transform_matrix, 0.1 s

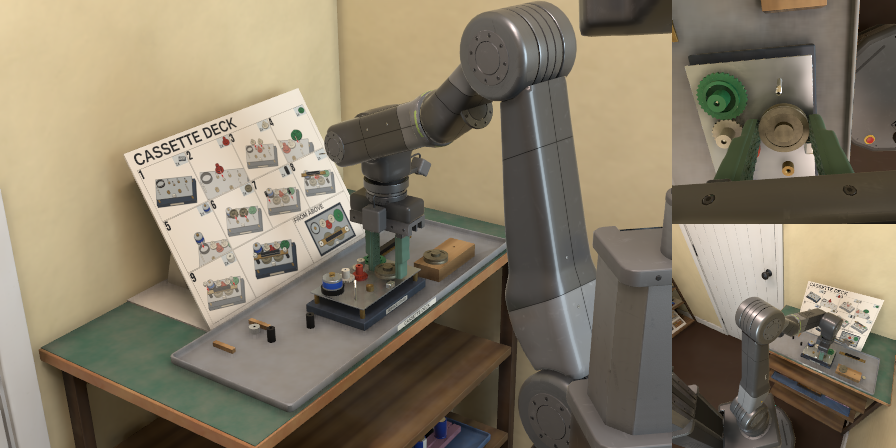R 464 188 861, 0 0 -100, -66 -75 0, 41. Base. Camera -882 353 1531, 91 -6 -40, -8 -100 -4
matrix: 0.750 -0.662 0.000 0.464 -0.662 -0.750 0.002 0.188 -0.001 -0.002 -1.000 0.861; gripper: 0.041
base: 0.000 0.000 0.000

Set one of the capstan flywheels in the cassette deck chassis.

matrix: 0.750 -0.662 0.000 0.463 -0.662 -0.750 0.003 0.188 -0.002 -0.003 -1.000 0.861; gripper: 0.056
